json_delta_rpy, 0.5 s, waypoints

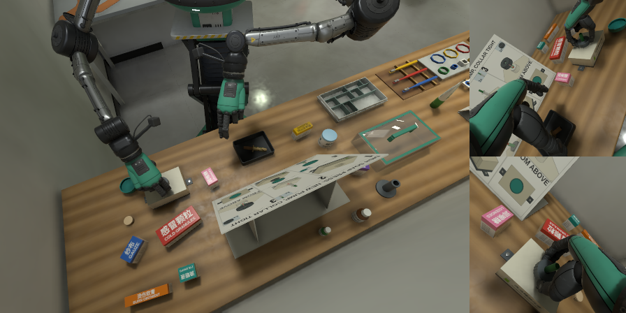R 524 -165 873, 0 0 -100, 81 58 0, 34, tips 15 22 124, 24 71 125, 6 71 125, -10 43 56, -22 42 51. L 349 53 968, -1 1 -100, -98 19 2, 96, tips 15 13 123, 24 -106 124, 7 -106 125, -10 -40 66, -22 -39 59. Base. Camera 764 99 1517, -46 -4 -89, 0 100 -4

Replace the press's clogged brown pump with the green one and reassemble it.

{"right": {"position": {"x": 1.2, "y": -1.1, "z": -1.5}, "rotation": {"roll": 0.2, "pitch": -0.3, "yaw": -29.3}, "grip": 0.18, "thumb": {"thumb_x": 3.0, "thumb_y": 31.9, "thumb_z": -11.0}, "index": {"index_x": -2.0, "index_y": -14.8, "index_z": -4.0}, "middle": {"middle_x": -0.8, "middle_y": -15.9, "middle_z": -5.9}, "ring": {"ring_x": -0.1, "ring_y": -0.6, "ring_z": 0.0}, "little": {"little_x": 0.7, "little_y": -0.7, "little_z": 0.8}}, "left": {"position": {"x": 0.6, "y": -0.3, "z": -0.3}, "thumb": {"thumb_x": 0.1, "thumb_y": 0.0, "thumb_z": 0.0}, "index": {"index_x": -0.1, "index_y": 0.4, "index_z": 0.0}, "middle": {"middle_x": -0.1, "middle_y": 0.6, "middle_z": -0.1}, "ring": {"ring_x": -0.1, "ring_y": 0.0, "ring_z": -0.1}, "little": {"little_x": 0.2, "little_y": -0.5, "little_z": -0.1}}}
